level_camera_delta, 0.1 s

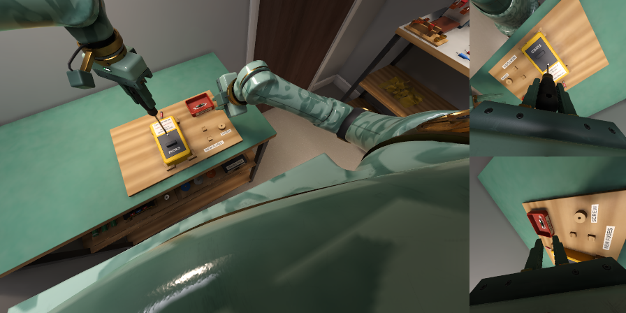R -58 413 383, -52 75 42, 30 62 -72, 20. L -239 316 301, 0 100 0, -93 0 37, 32. Camera 537, 0 91 41, 100 0 0

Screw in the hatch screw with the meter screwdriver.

R500500500 L499500500500445500491
